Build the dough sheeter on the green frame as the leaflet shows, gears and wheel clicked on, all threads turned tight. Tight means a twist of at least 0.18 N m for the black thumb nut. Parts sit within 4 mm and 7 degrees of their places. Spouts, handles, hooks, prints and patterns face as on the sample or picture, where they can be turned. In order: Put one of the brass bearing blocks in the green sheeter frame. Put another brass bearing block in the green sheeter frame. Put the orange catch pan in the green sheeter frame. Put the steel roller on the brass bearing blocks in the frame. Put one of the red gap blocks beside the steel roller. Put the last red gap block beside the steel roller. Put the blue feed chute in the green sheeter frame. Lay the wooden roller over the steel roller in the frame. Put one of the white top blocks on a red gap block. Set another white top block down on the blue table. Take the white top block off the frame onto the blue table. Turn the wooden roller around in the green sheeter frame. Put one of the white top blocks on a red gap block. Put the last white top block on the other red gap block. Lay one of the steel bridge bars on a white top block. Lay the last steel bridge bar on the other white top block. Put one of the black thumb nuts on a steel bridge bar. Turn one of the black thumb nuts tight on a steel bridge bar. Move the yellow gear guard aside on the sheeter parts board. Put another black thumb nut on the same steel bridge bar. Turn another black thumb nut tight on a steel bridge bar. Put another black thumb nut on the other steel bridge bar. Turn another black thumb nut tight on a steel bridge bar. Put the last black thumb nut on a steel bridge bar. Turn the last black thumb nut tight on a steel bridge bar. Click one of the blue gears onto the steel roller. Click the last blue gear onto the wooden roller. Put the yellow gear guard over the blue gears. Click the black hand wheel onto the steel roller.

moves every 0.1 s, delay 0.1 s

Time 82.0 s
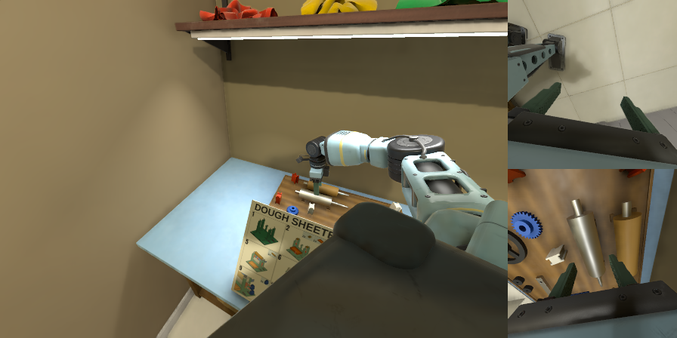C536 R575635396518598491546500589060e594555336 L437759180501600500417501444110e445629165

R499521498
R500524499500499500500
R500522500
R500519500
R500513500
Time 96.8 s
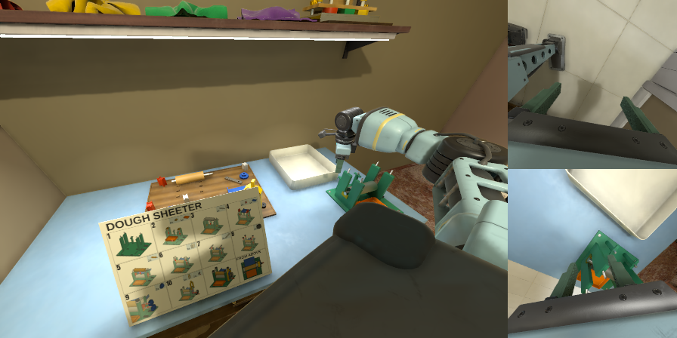C536 R587606400512599504544491589056e608551327 L437759180501600500417501444110e445629165

R458500495501518503500
R458501495501519503500
R459501495501519502500
R458499495501518502476
R458500495501518503500
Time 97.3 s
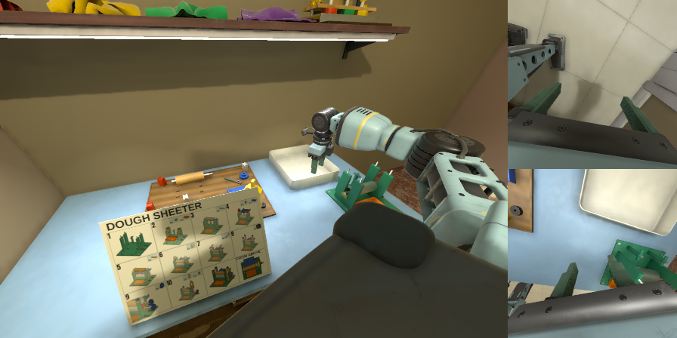C536 R566607398509600503570491571056e602551331 L437760181501600500417501444110e445629166

R459500495501518503500
R459500495500518502500
R458500494500518502500e479498511
R458500495501518502500
R459498495501518502500
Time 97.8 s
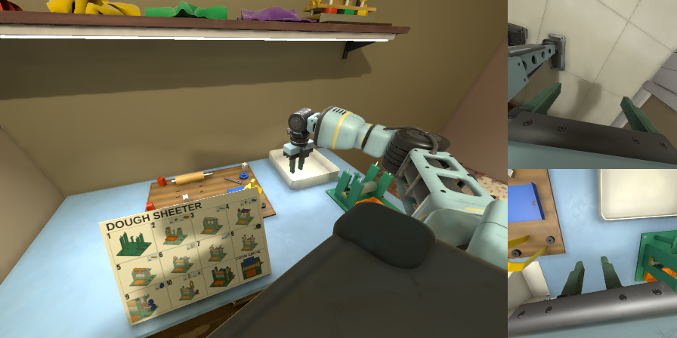C536 R543607396506600502590494543032e591551337 L437760180501600500417501444110e445629166

R459498494500518503500
R459497493500518503500
R459497493500518502500
R460496493500518502500e474497508
R463494493499517502500
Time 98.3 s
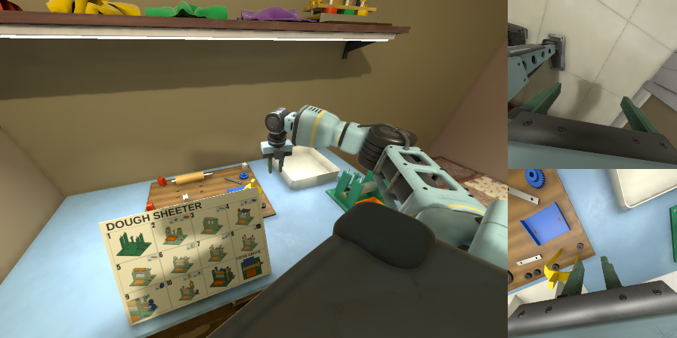C536 R520605392502600501600498510032e578552342 L436760181501600500417501444110e445629166

R470493494499514501500
R480494495500509501500
R490496497500505501500
hold
R499500500
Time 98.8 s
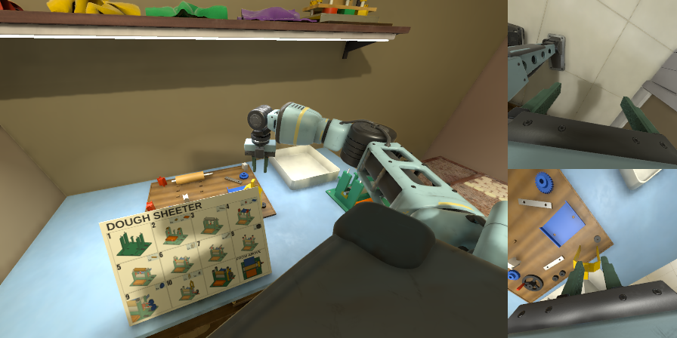C536 R506602389500600499599500487032e569550345 L437760181501600500417501444110e445629166

hold
hold
B502501503
B507504514
B515508529
